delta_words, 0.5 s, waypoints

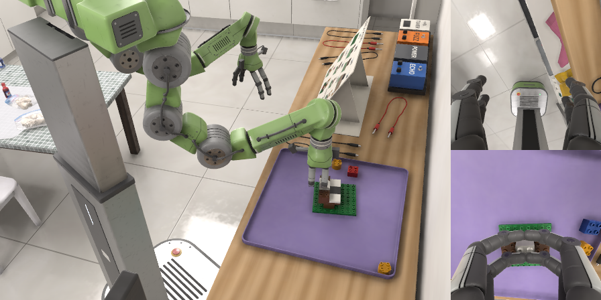R 193 997 1026, -1 100 0, 20 0 98, 0, tips 18 -8 131, 18 4 131, -18 6 126, -18 -7 126. L 16 960 1522, 0 100 0, 68 0 -74, 126, tips 18 74 147, 18 -74 147, -18 -74 147, -18 74 147. Base. Camera 1068, -6 64 77, 100 9 0

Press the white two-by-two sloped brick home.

R right 20 up 20 away 20 tipleft 2 open 22t500485501i500518500m500517505r500485505 L right 6 down 2 near 2 tipaway 0 B500500500
